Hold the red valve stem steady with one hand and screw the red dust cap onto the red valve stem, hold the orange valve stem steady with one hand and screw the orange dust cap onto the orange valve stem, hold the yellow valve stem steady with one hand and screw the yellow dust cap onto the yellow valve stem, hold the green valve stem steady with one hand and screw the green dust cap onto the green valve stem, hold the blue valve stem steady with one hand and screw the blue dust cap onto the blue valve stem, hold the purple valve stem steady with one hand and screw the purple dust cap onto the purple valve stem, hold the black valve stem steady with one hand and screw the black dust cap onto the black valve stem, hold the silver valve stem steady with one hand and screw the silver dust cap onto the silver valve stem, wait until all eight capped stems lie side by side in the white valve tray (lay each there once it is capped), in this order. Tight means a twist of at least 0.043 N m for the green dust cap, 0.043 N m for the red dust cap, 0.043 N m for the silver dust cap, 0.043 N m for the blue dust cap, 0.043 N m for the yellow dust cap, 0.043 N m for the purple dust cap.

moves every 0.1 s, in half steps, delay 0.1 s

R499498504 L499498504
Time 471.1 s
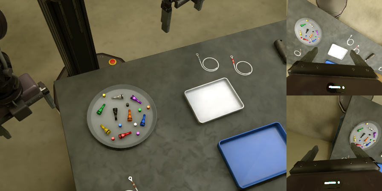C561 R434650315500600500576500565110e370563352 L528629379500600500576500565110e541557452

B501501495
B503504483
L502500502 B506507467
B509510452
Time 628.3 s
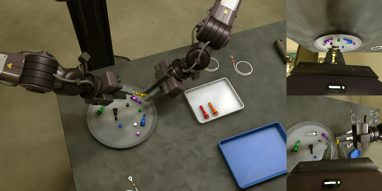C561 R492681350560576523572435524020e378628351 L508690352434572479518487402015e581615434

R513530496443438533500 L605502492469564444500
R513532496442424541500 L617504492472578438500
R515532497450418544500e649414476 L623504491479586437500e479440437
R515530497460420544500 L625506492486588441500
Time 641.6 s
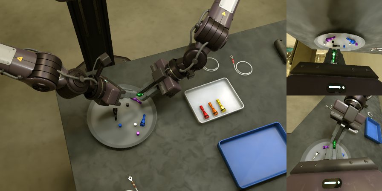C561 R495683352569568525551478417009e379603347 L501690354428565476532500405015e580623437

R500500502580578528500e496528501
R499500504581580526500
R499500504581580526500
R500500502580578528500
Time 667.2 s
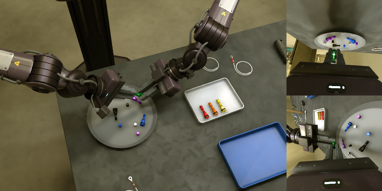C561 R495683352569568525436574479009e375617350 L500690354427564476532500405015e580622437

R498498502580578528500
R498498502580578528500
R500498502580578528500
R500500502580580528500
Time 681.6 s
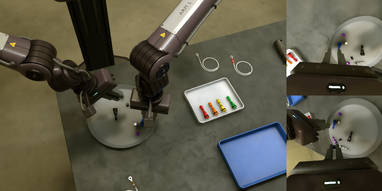C561 R485681351561577520435562456009e375592349 L504696338501600500402500518021e547597389

R501486518469458470500e472520509 L494498501
R502492513479474480500e489506504 L500498502
R501496506490488490500e496504501
hold
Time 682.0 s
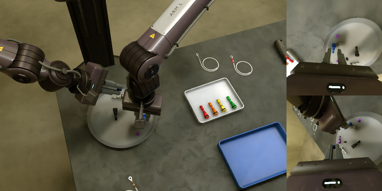C561 R485679354570568523465560428009e370595351 L503696337500600500402500518021e546597389

hold
hold
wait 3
R504498503 L503498505
hold
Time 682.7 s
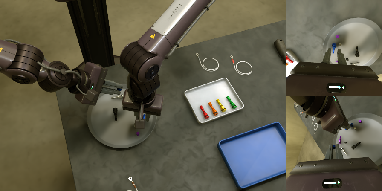C561 R485679354570568523465560428009e371595351 L503696337500600501402500518021e547597389

hold
hold
L502502502
L502508502
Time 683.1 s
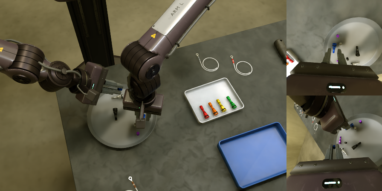C561 R485679354570568523465560428009e371595351 L503696337500600500402500518021e547598389

L502516502
L502522502500502500500
L501524504
L502522502
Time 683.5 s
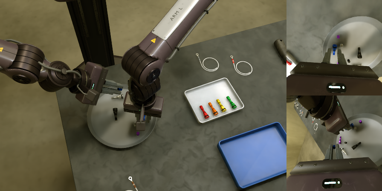C561 R485679354570568523465560428009e371595351 L503701337501600501402500519021e546600389

R501500504 L502516502498500502500
L500508502
L500502498
L501500494
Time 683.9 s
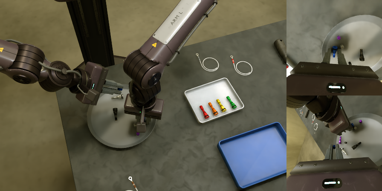C561 R485679354570568523465560428009e371595351 L503703337500600500402500519021e546602389

L501500494
L501498494500500500479
L503498496
hold
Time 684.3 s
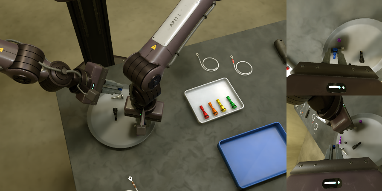C561 R485679354570568523465560428009e371595351 L504703335500600500402500519020e545602388

hold
hold
hold
R500498502498498500500 L500496502
R500498500490492498500 L500488502
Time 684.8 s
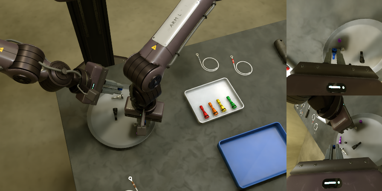C561 R485679354570568523466560428009e371595351 L504703335500600500402500519015e545602388

R502498500481482495500 L502476502
R504498501465466490500e505508497 L501462504500498500500
R504498501450450483500 L501454506499492504500
R504496499437438479500e507502497 L499464508498476510500
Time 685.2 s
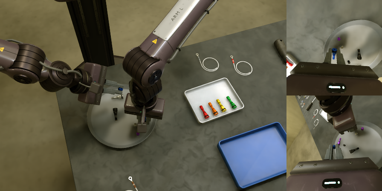C561 R486679354570568523491540409009e371595351 L504696335499600499401499517015e547598389

R507496497429432477500 L498480514497456518500
R507496497425428477500e511494496 L496490522499432530500
R507496497425426477500e509502495 L495494526503414539500
R506496499427428477500 L493494527510408544500
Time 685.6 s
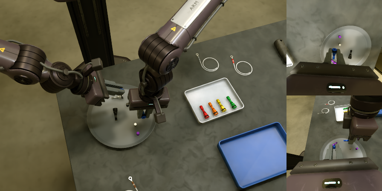C561 R487678352569568523545484412009e372594350 L503693339479598494408478468015e561604399

R506496499431432478500 L492494525516408548500
R505496497442444482500 L493494527523408551500
R503496496458460486500 L493492527529412552500
R504496499477476492500 L493490527537416553500e537542578
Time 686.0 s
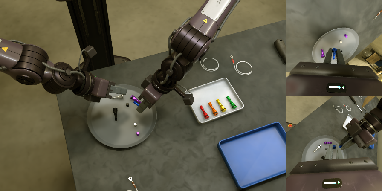C561 R488677351569568523570445454009e375591349 L501692345451586484464464414015e574615417

R505498497491490496500 L493490527541420556500e530534572
R505498497 L495490526542434552500
R504498499 L495490526537448543500
R506502501500500500500 L497494526527466531500
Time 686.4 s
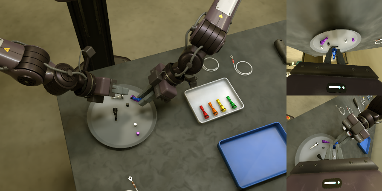C561 R490677351569568523571442460009e376591349 L500690350431569477523491403015e579622433

R508504501 L498496522515482519500
R508504501 L500496514507492507500
R506504503 L499498508
R502504502
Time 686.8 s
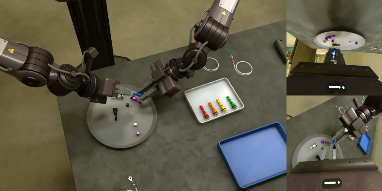C561 R492678351569568523571442460009e379591348 L500689353427564475532500405015e580622437

R500502502 L497500504
hold
hold
hold
hold
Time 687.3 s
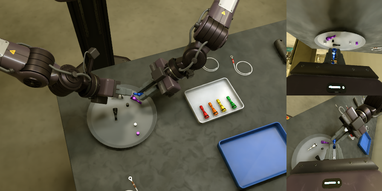C561 R492679351569568523571442460009e379592348 L500689354427564476532500405015e580622437

hold
L498498500
R498500502 L496498499
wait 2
R498498502
hold
R502502502
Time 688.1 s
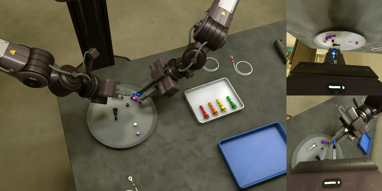C561 R492679351569568523571442460009e379592348 L500689353427564476532500405015e580623437

R506508503
R508510503500498498500
R508510503
R508508503
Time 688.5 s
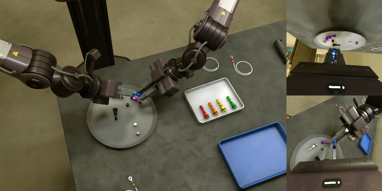C561 R493681351570567524571441460009e381593347 L500689353427564476532500405015e580623437

R505504505
R503504505
R504504503
R504504503
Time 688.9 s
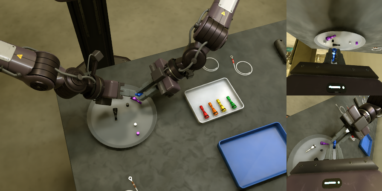C561 R495682352570567524570441460009e382594347 L500689353428564476532500405015e580623437

R504502503
hold
R500500502506506503500
R499500504534534512500e502508498
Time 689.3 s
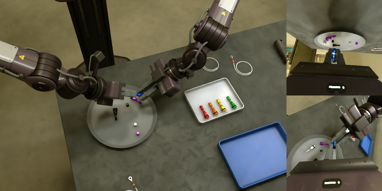C561 R495683352570567524570442459009e383595346 L500689353428565476532500405015e580623437

R499500504565564522500
R499502504579576526500
R500502502583578527500
R500500502583578527500
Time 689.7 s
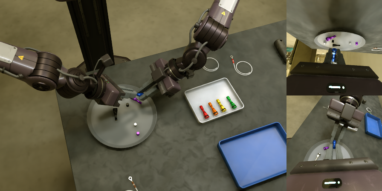C561 R495683352570567524545485412009e380600347 L500689353428565476532500405015e580622437

R499500504580578528500
R499500504580578528500
R499500504581578526500e496528501
R499502504583578527500
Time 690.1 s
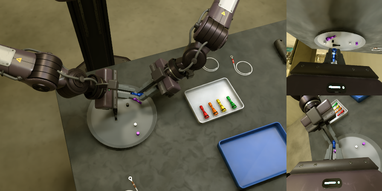C561 R495683352570568524485547413009e377607348 L500689353428565476532500405015e580622437

R499500504582578529500
R499500504580578528500
R501500504580578528500e502524502
R501500504583578527500
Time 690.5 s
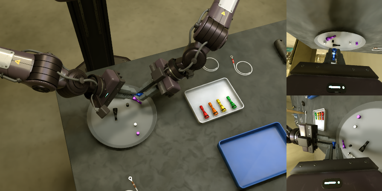C561 R495683352570568524436574479009e375613349 L500689353428565476532500405015e580622437

R501500504581578526500
R499502504580578528500 L496498501
R499500504582578529500e504524503
R501500504583578527500
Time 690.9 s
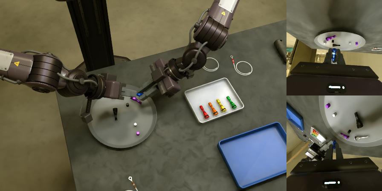C561 R495683352570568524435545561009e375618350 L500689353428565476532500405015e580622437

R501500504581578526500
R500500502581578526500
R500500502583578527500e505522505
R500500502583578527500
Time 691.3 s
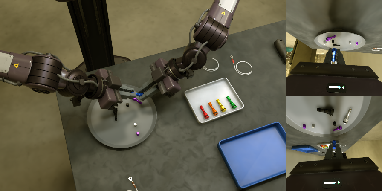C561 R495683352570567524483483597009e374624352 L500689353428565476532500405015e580622437

R502500502580578528500
R501502504580578528500
R502500502581578526500e507524505
R500500502581578526500
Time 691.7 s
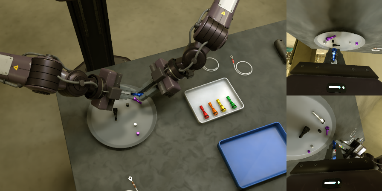C561 R495683352569568524544434561009e374629353 L500689353428565476532500405015e580622437

R500500502575572525500
R500500502546544514500
R500502502515516505500
hold
